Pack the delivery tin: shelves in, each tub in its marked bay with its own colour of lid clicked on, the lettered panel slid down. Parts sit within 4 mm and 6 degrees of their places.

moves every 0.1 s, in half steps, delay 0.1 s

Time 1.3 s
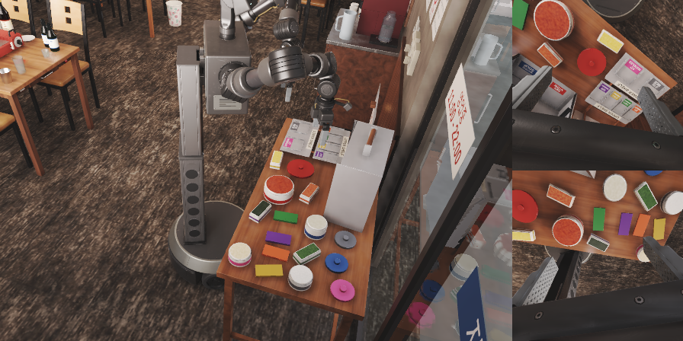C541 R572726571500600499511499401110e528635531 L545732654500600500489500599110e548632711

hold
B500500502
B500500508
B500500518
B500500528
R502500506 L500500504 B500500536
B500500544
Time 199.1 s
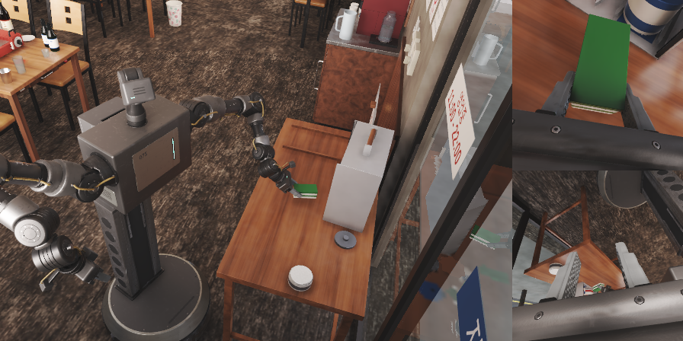C541 R400752424525590536418500558046e330660431 L572833601576565501502500400054e509750662

L532422552499520498500
L538412549502518499500
L540412544502518499500
L543408545500518500500
L540408544500518500500
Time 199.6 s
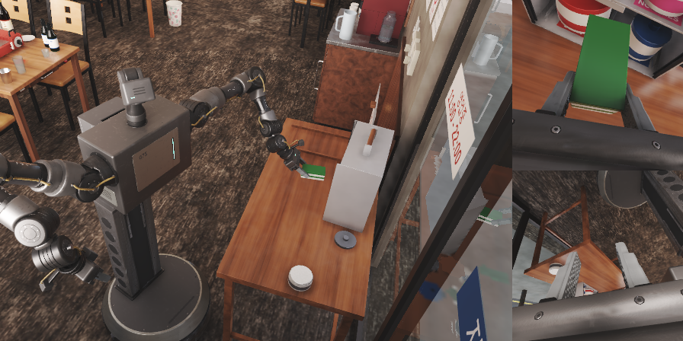C541 R400753424525590536418500558046e330660431 L581812617575565487483500401054e507722668

L541406546500518500500
L540408544499520498500
L540408544499518498500
L537414541499518498500
L523446525
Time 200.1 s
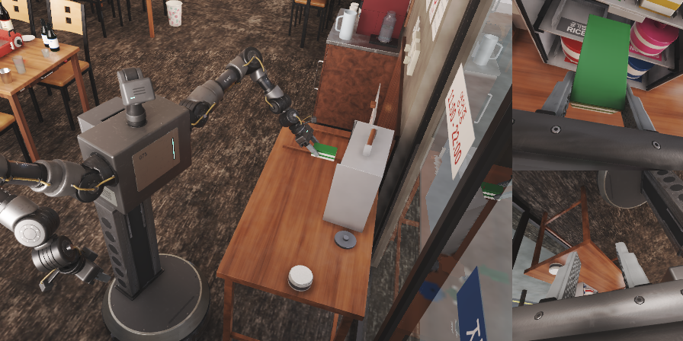C541 R400753424525590536418500558046e330660431 L592788628572565474466500406054e501700669

L508478510
hold
hold
hold
hold
L527502487500502500500
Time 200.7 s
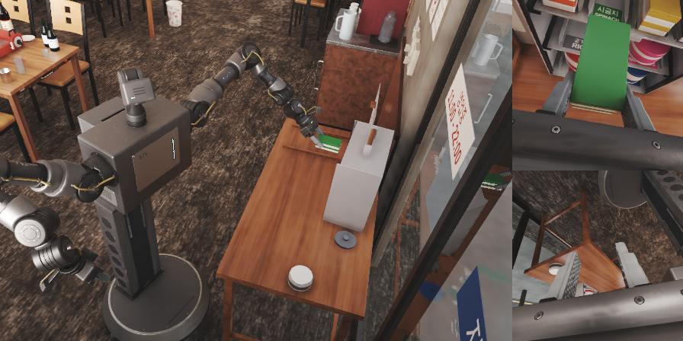C541 R400753424525590536418500558046e330660431 L595781632571564471462500407054e500696668

L555506475
L570506471
L573504472
L571500473
L568498476
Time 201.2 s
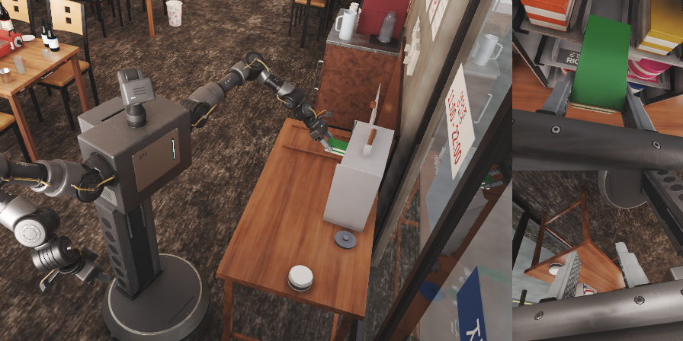C541 R400753424525590536418500558046e330660431 L608783626570565470461499408054e506709667

L568496476e537656465
L567498474
L568496470
L558500473
L545500479
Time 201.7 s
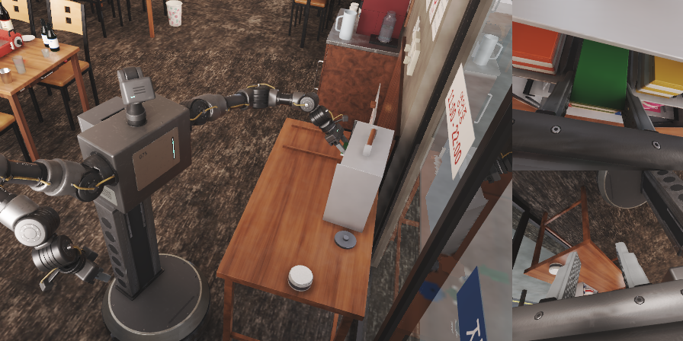C541 R400752424525590536418500558046e331659431 L625783620570565470461499408054e517741657

L531502485
L515502494
L506504500500500500510
L503504501500500500507
hold
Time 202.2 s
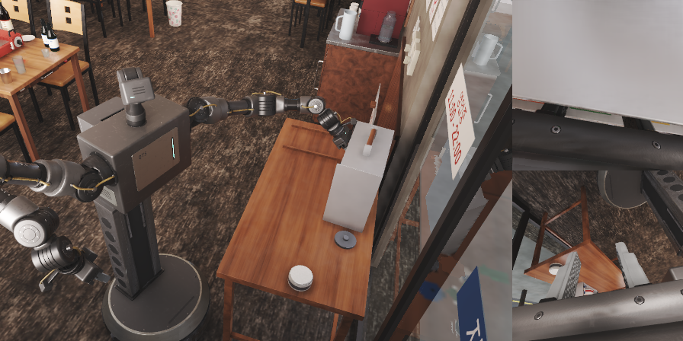C541 R400753424525590536418500558046e331659431 L632783616570565470461500408054e523744648

hold
L495502504
L469502515
L440500527
L421498535500500500500
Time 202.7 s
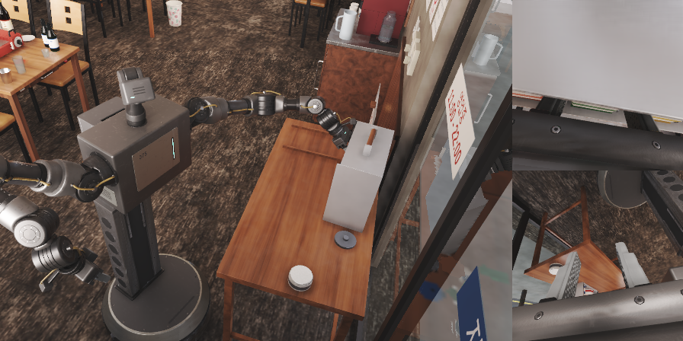C541 R400753424525590536418500558046e331659431 L630783617570565470461500408061e521743651

L421496533
L448494515
L478498498
hold
hold
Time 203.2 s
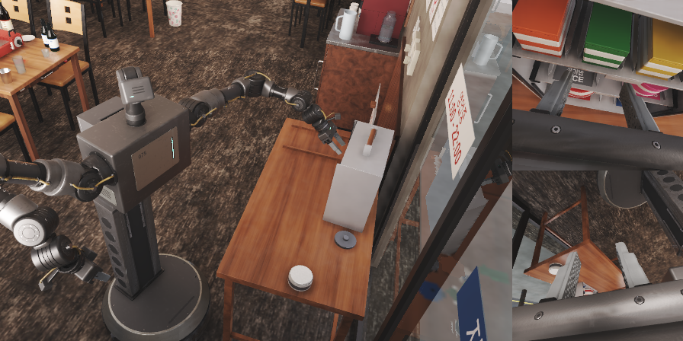C541 R400752424525590536418500558046e331659431 L616783623571564471462500408061e510727666

hold
hold
L497498503
L497498503
hold
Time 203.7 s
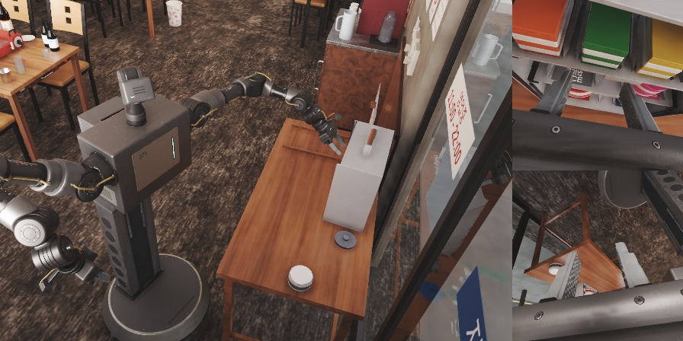C541 R400752424525590536418500558046e331659431 L616783623570565470461500408061e510727666

hold
hold
hold
L501454493498500501485
L501408487
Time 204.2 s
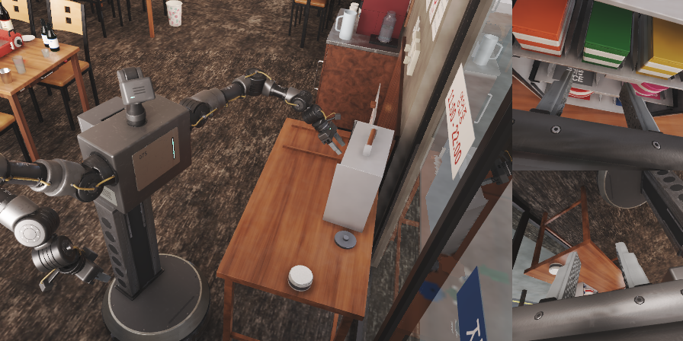C541 R400752424525590536418500558046e331659431 L616783623570565470461500408061e510725666

L502382484499498498500
L499384483499498498500
L502390484499498498500
L504400483499500498500
L505418465497500497500
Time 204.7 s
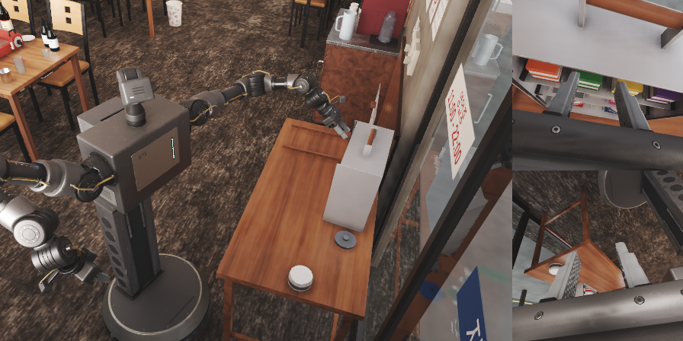C541 R400753424525590536418500558046e331659431 L616756620571563470463499407046e512728663

L506436441495498493500
L508460414494498492500
L509482397494498490500
L507496387493498488500
L506498385495500487500
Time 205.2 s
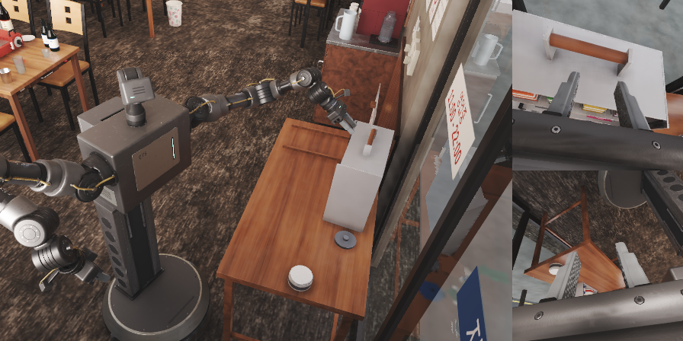C541 R400753424525590536418500558046e331659431 L618742603575558469463497407046e522734652

L504496386495502487500
L502496384494502485500
L496496382494502485500e528542438
L493496384496504484500
L489498385496504484500
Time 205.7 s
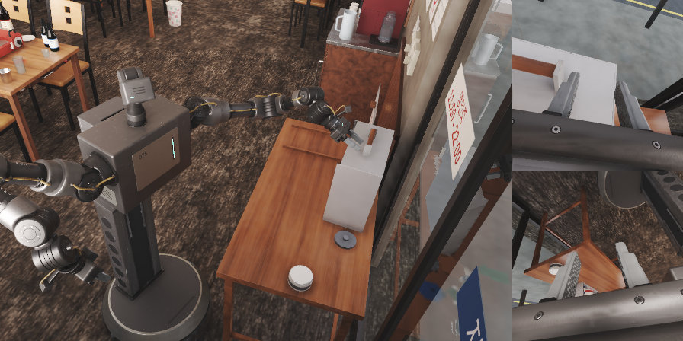C541 R400753424525590536418500558046e331659431 L618741573581547465463497407046e530743637

L486502389496504484500
L483520397498504484500
L480544411498504484500
L483572438497502488500e478572488
L490596465499502492500e467572505
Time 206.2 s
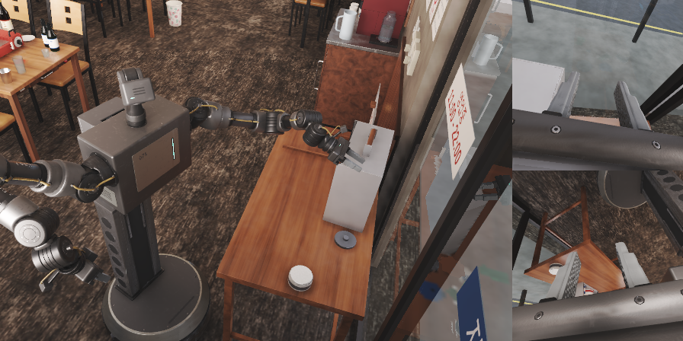C541 R400753424525590536418500558046e331660431 L614745545586534462459500409046e533754624

L497608488e464558517
L500614500e465548521
L499616503
L498616501
L500614500
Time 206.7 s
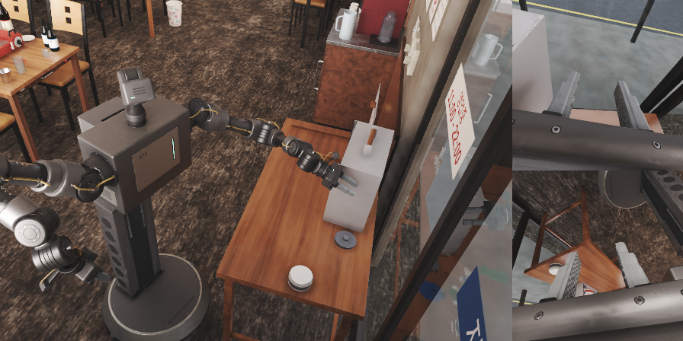C541 R400753424525590536418500558046e330660431 L613769541586531461458501409046e525769627

L500612500
L500614500
L500614500
L501614502
L502612506
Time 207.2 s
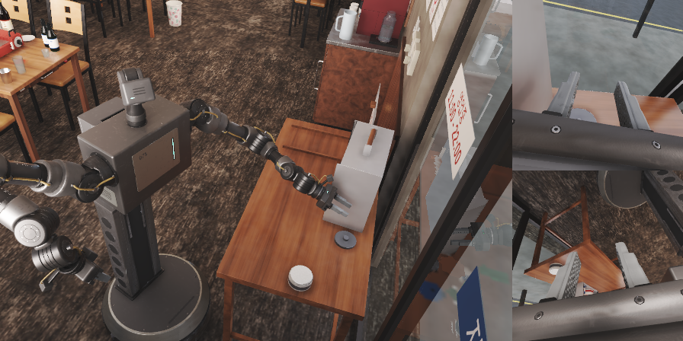C541 R400753424525590536418500558046e330660431 L613799541587531461458501409046e518780624

L505612511
L510606513
L519594505
L532578493
L527546491
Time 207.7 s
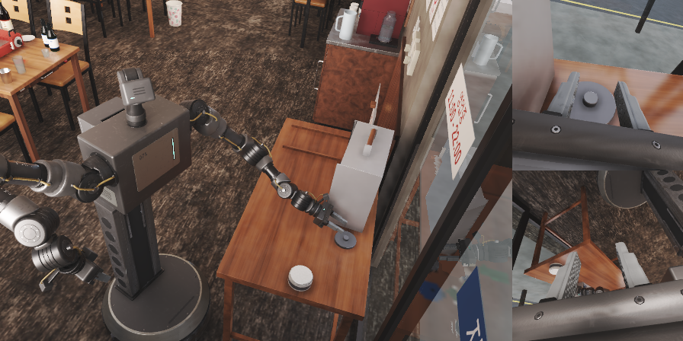C541 R400752424525590536418500558046e330660431 L615830543587531460458501409046e514789615

L511518495
hold
hold
hold
hold
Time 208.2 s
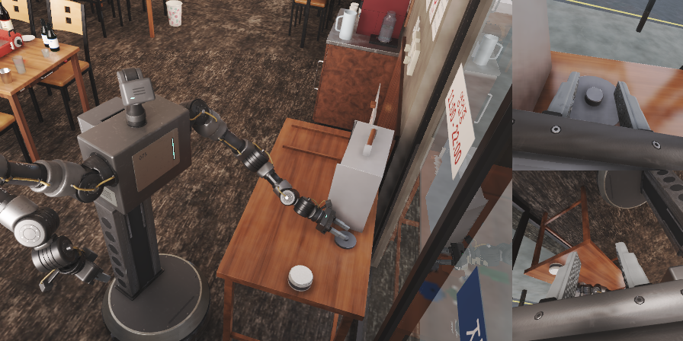C541 R400753424525590536418500558046e331660431 L619836542587530461458501409046e515790608

L501500497
L503500497
L501500497498500501500
hold
hold
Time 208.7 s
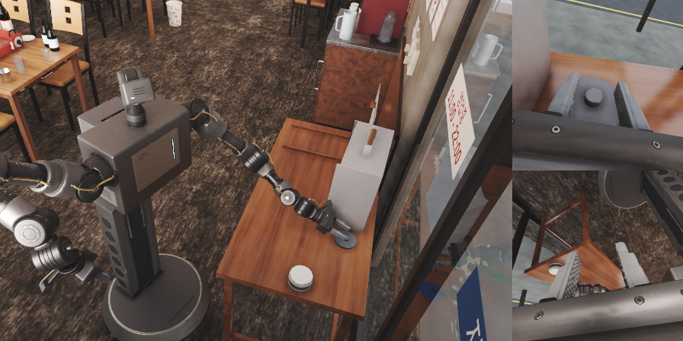C541 R400753424525590536418500558046e330660431 L619836541587531460458500409046e515790607

hold
L506516498
L511530495500498500500
L508534494
L504526498
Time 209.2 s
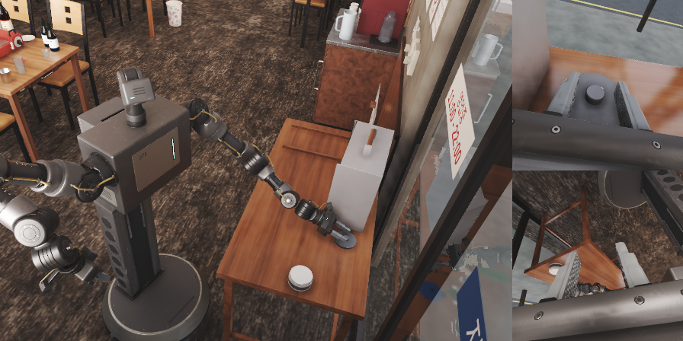C541 R400753424525590536418500558046e330660431 L620840541587531461459500409046e515790604

L500514500
hold
hold
L500502500501500502460
L500502500501500502460
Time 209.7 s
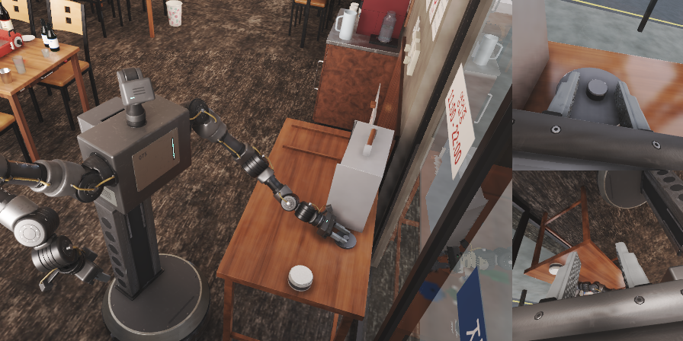C541 R400753424525590536418500558046e330660431 L620842541587530461459500409046e515791600

L500502500500500500460
L500502500500500500460
L500502500500500500473
hold
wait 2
L493482494501502502500
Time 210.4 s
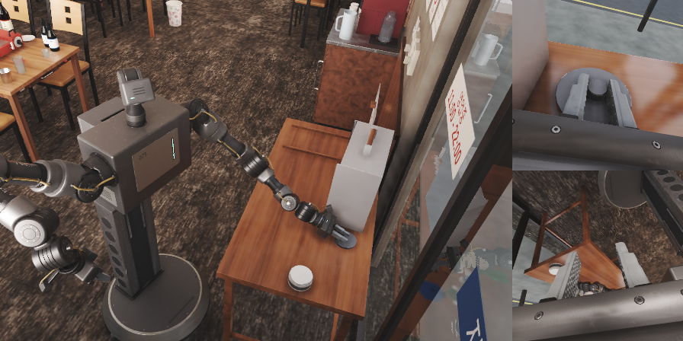C541 R400753424525590536418500558046e331660431 L620842540587530461459500409025e515791600

L482462484501506502500
L460452460500516500500
L435460438499524498500
L422466427499528498500e488504533
L420468423500528500500
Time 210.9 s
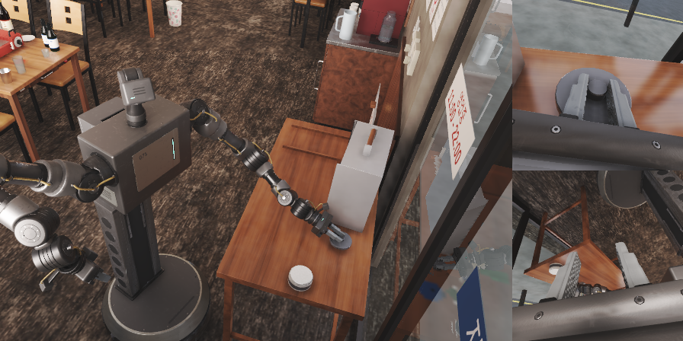C541 R400752424525590536418500558046e331660431 L610834531582531451449500414025e514790609

L417468422500528500500
L418468424500528500500
L419468425500528500500
L418468424498530501500
L418468424498530501500
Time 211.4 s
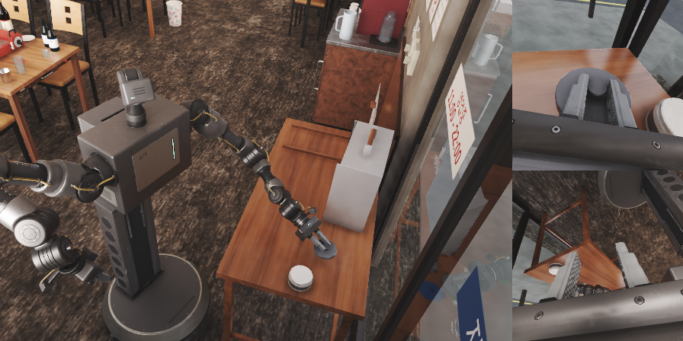C541 R400753424525590536418500558046e331660431 L589825512567531433429501429025e513790614

L422470428500528500500
L451482455500518500500
L480492482
hold
hold
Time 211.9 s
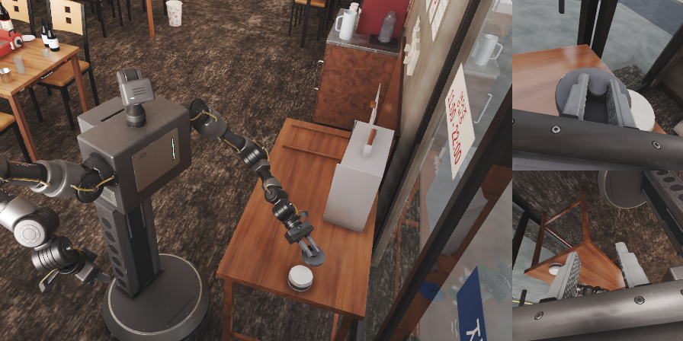C541 R400753424525590536418500558046e331660431 L576820500555531423419500442025e515789613

hold
hold
L483512475497500503500
L465524447493500509500
L453532433490498513500
L457528438491498510500
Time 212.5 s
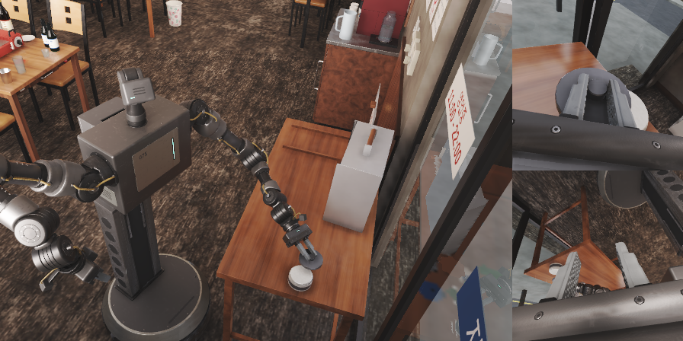C541 R400752424525590536418500558046e330660431 L572823495554531422419496442025e513791608

L470530458
L484524483
L489518494
L489506494
L491504493503500497500
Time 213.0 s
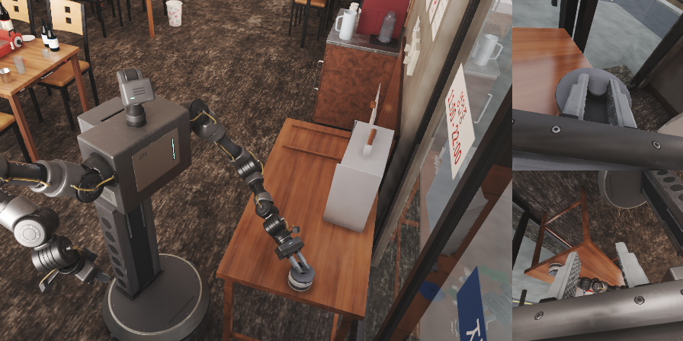C541 R400753424525590536418500558046e331660431 L565830486554531421419490441025e508797600

L493506494506500493500
L496510495509500490500
L497512499508500488500
L497510499
hold
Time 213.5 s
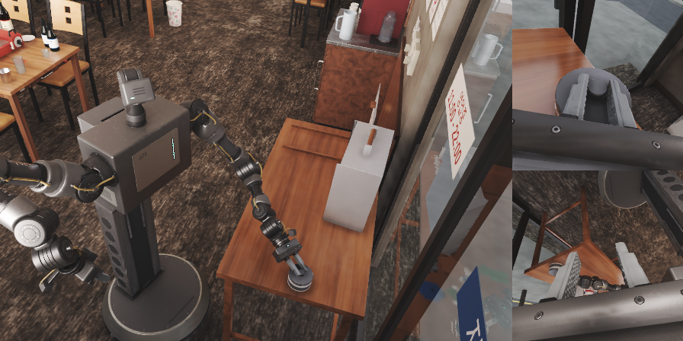C541 R400753424525590536418500558046e331660431 L564832485556531423419499441025e507798598

hold
hold
L500514500
L500522500
L500530500
L498538501
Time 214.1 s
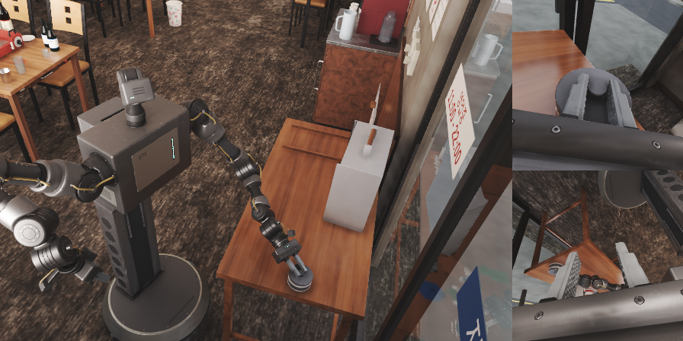C541 R400752424525590536418500558046e331660431 L563832485556529423419500441025e507798598

L498540501
hold
hold
L500520500
L500504500
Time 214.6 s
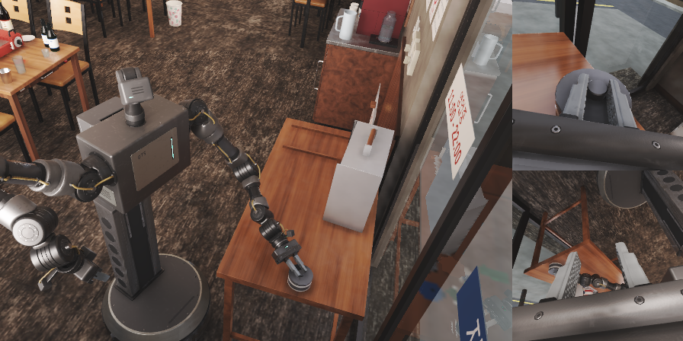C541 R399752424526590536418500558046e331660431 L563832485557527422419500441025e506799597

L499486503
L499468509
L502454532500498500500
L503458559499494498500
L505468589499492498500
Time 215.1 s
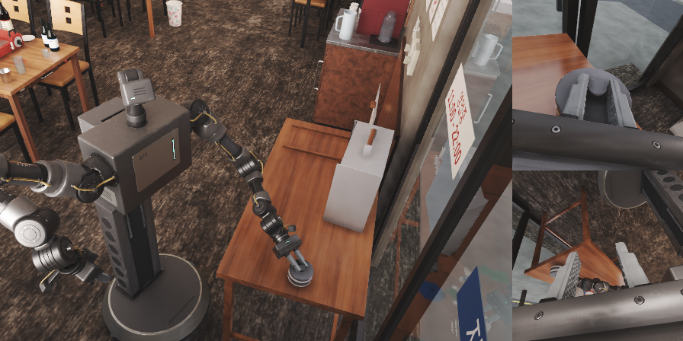C541 R400753424525590536418500558046e330660431 L564826489557531424420500440025e509796602

L508476607499490498500e487486592
L509478615497488499500e484480596
L507478614497488499500e485474593
L507478614499490498500
L508478612499490498500
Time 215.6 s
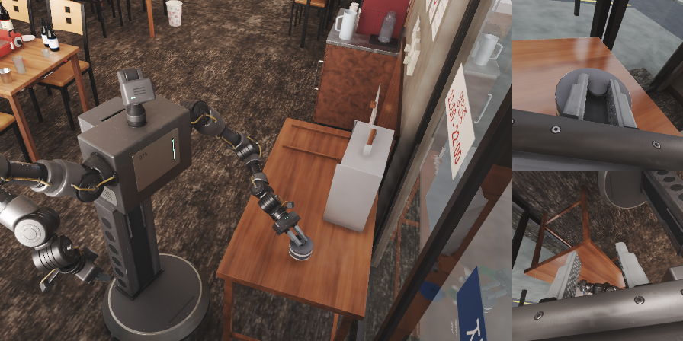C541 R400753424525590536418500558046e330660431 L566820517564530429426500433025e507791625

L508478614499488498500
L507478616497488499500
L507478616497488499500
L509478615499488498500
L514478611499488498500
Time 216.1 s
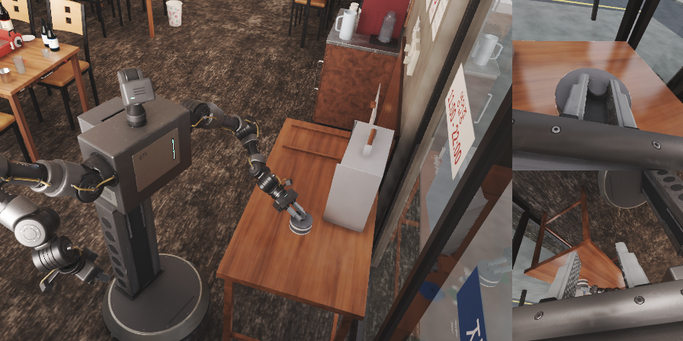C541 R400752424525590536418500558046e330660431 L568815546571530436433500426025e503778648

L519478613499488498500
L526478608499488498500
L533478610499488498500
L538478606499488498500
L544478605499488498500
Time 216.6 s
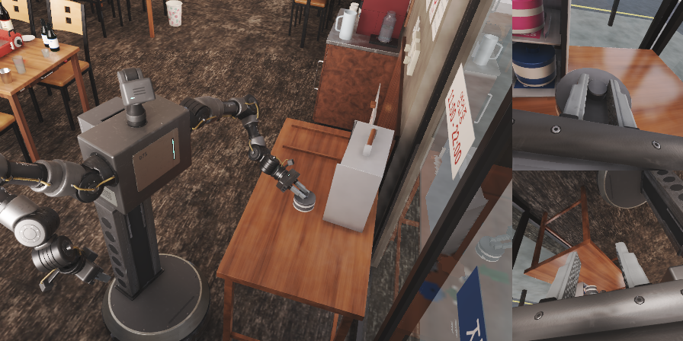C541 R400753424525590536418500558046e330660431 L574810575577529443441500420025e502758663

L549478603499488498500
L554476603499488498500
L553478601499488498500
L554478603499488498500
L552478604499488498500
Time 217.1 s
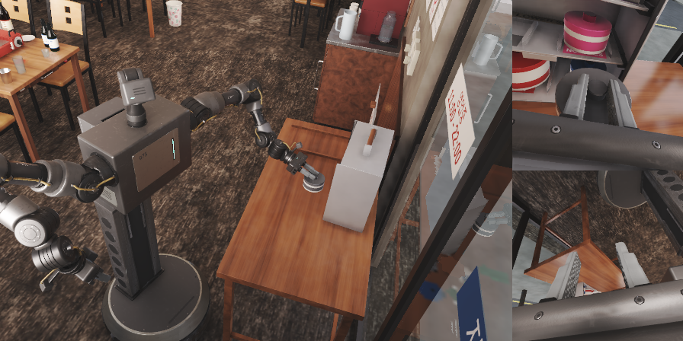C541 R400753424525590536418500558046e330660431 L588804601583528451449500414025e505740668

L554476603499486498500
L554476603500486500500
L554476603500488500500
L551478602499488498500
L549478597499488498500
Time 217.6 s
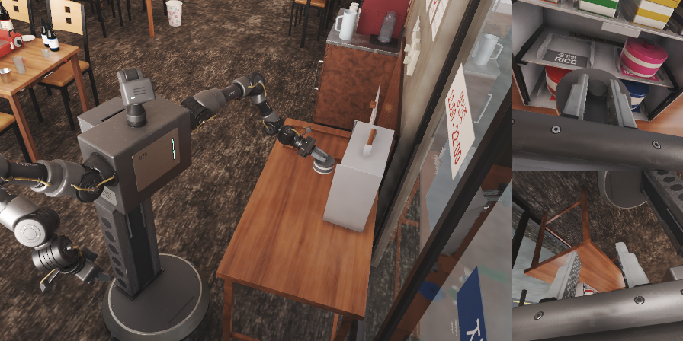C541 R400753424525590536418500558046e330660431 L601799625587528459457500410025e507730668

L530486561
L511492521
hold
hold
hold
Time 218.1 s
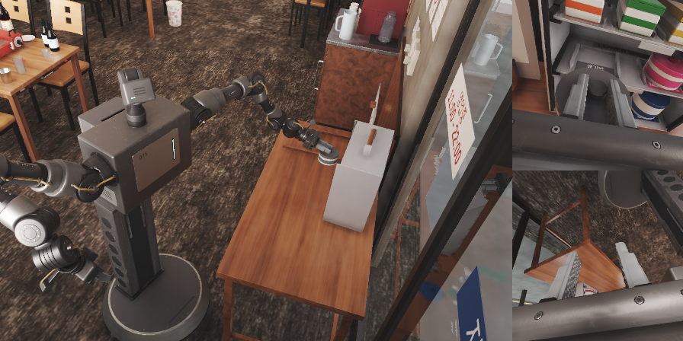C541 R400753424525590536418500558046e330660431 L608796638589527463462500408025e507729668

hold
hold
L497500499
hold
L497498499
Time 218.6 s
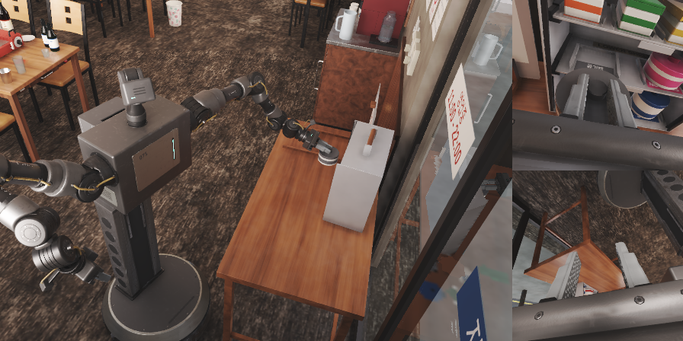C541 R400752424525590536418500558046e330660431 L607797638589527463462500408025e507729668

hold
hold
L525498487503500501500
L553498476503500503500
L572498470502498504500
L578500469
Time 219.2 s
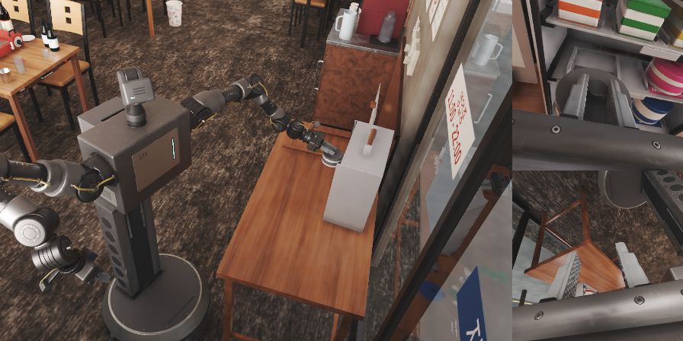C541 R400752424525590536418500558046e330660431 L614797635589529464462501408025e507733668

L580498469
L578498468
L576498468
L569500469
L556500474
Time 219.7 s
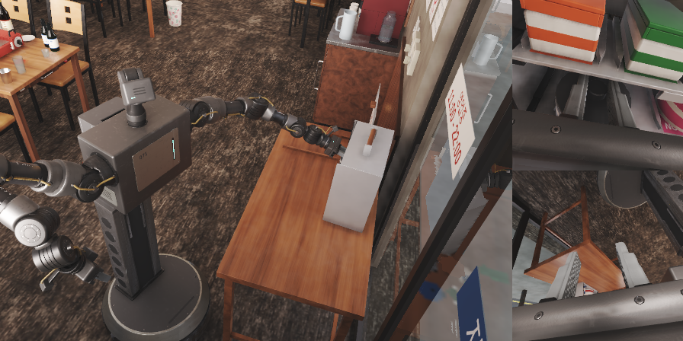C541 R400752424525590536418500558046e330660431 L632797628589529464462500407025e512752658

L540502481
L520500492
L506500498500500500516
hold
hold
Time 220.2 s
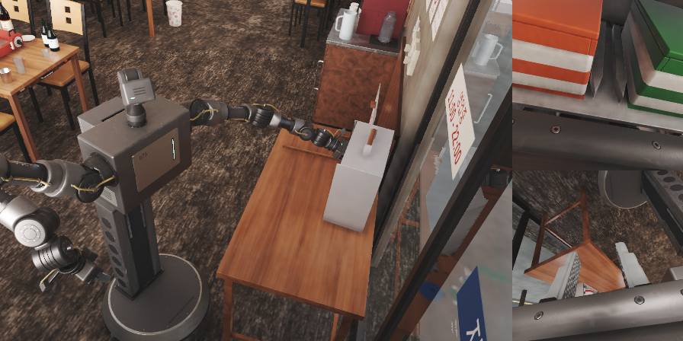C541 R400753424525590536418500558046e330660431 L642798624589529464462500407025e519757647

hold
hold
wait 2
L498498501
L494496502
L472494512
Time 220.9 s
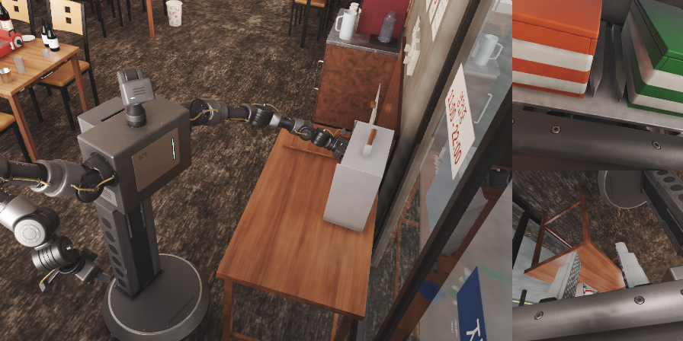C541 R400753424525590536418500558046e330660431 L641798624589529464462500407041e519757647

L448496522
L426496531
L417496535
L412498534
L421498529
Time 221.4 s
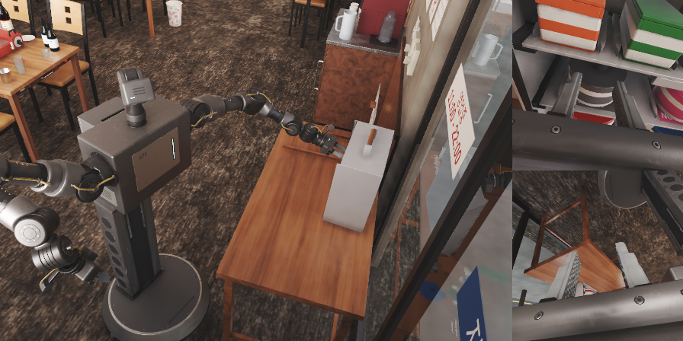C541 R400752424525590536418500558046e331660431 L625797631589530464463501407041e509748662

L450500516
L481500506
hold
hold
hold
